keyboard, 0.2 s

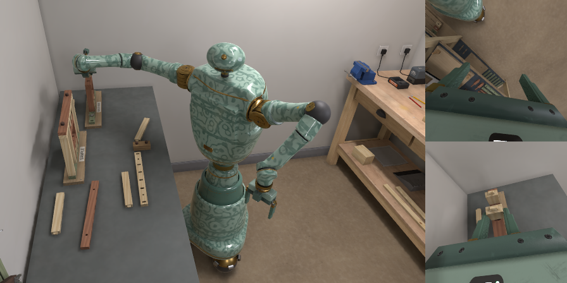R -639 916 1803, -17 65 74, 97 -1 24, 31. L 270 1094 1017, 0 100 0, 75 0 -66, 110. Base. Camera 2021, 4 60 80, 100 -7 0

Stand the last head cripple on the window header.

R> a1 f5 w2 x31
